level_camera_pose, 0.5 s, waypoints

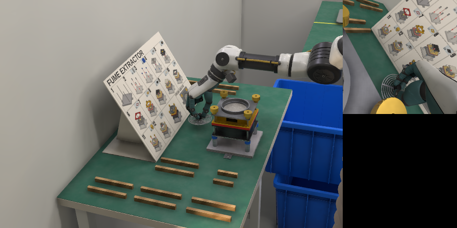R 51 844 1437, 0 100 0, -99 0 -12, 6, tips 15 38 124, 24 59 125, 6 59 125, -10 42 56, -22 42 51. Base. Camera 893, -3 50 86, 100 6 0
R513711609500600500401500488006t500500500i500500500m500500500r500500500l500500500 B500500500

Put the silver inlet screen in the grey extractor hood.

R515686606500600499401500488000t500510497i499495498m500496498r500501500l501500500
